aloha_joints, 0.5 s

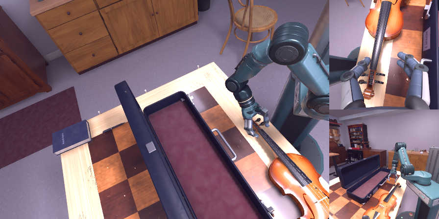R joints 23 71 33 123 21 62 -76, 250 -210 901, 35 55 -76, 83 -56 -2, 55, tips 0 -35 122, 10 34 123, -10 34 123. Torso joints 672. Camera 722 -297 1694, -48 -34 -81, -35 92 -18
[0.403, 1.237, 0.582, 2.148, 0.364, 1.084, -1.326, 0.52, 0.000, -0.035, 0.122, 0.010, 0.034, 0.123, -0.010, 0.034, 0.123, 0.672]

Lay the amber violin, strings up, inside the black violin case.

[0.279, 1.420, 0.672, 2.239, 0.429, 0.992, -1.198, 0.52, 0.000, -0.034, 0.122, 0.010, 0.034, 0.123, -0.010, 0.034, 0.123, 0.675]
